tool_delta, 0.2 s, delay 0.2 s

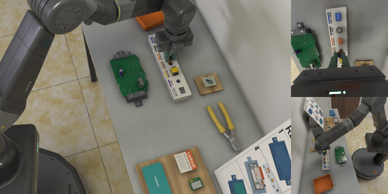R 109 1026 738, -4 100 -1, 95 4 31, 13. Camera 1091, 2 87 50, 100 -3 0

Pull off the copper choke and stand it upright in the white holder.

R501506499500500500487
